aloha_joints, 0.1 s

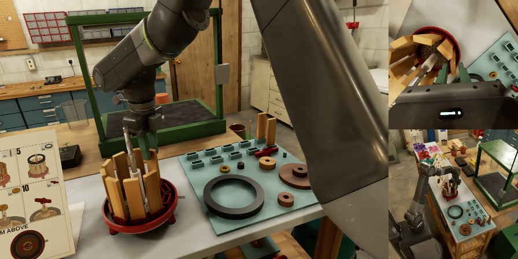R joints -33 41 72 0 67 -14, 566 249 160, 0 0 -100, 73 -68 0, 26. Torso joints 514. Base. Camera -14 273 471, 88 -24 -41, -29 -96 -7
[-0.573, 0.718, 1.251, -0.002, 1.170, -0.243, 0.23, 0.514, 0.000, 0.000, 0.000]

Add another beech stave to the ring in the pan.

[-0.572, 0.717, 1.252, -0.002, 1.169, -0.243, 0.23, 0.514, 0.000, 0.000, 0.000]
